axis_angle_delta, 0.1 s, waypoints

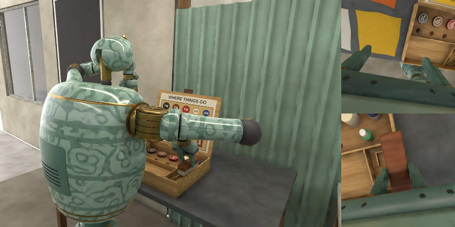R 374 -187 134, 35 2 -94, 6 -100 0, 41. L 449 307 354, 0 0 -100, 0 -100 0, 110. Base. Camera -440 -707 599, 77 60 -23, 62 -78 4

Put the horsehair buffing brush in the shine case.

right position: -1.1 3.7 -1.1; gripper: 3.4
left position: 0.0 0.0 0.0; rotation: -0.98 0.19 0.02 0.2
base: 0.0 0.0 0.0
